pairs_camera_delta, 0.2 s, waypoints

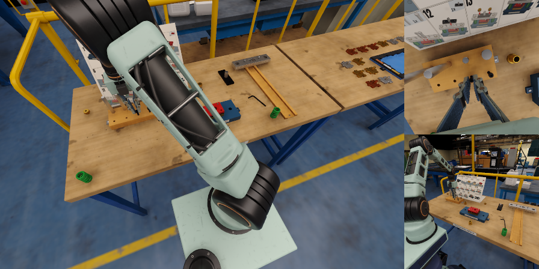R -296 -115 724, 0 53 85, 94 -29 18, 11. Base. Camera 624, 0 -53 -85

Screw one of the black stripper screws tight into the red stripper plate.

position x=+0 y=-11 z=-17 rotation rx=-0.5 ry=+0.0 rz=+0.0 grip=-4 | base forward=+0 left=+0 turn_left=+0.0
